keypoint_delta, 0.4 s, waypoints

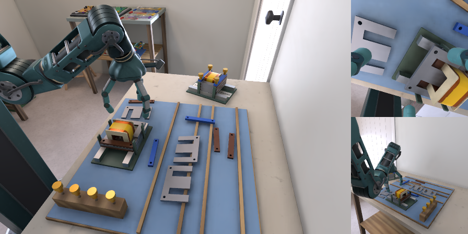R -142 366 496, -3 99 -14, -24 -14 -96, 107, tips 0 -62 153, 54 31 153, -53 31 152. Base. Camera 455, -2 64 77, 100 3 0

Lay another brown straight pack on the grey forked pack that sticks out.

R500410500502501505500499496t500500500i500500500m499500500 B500500500
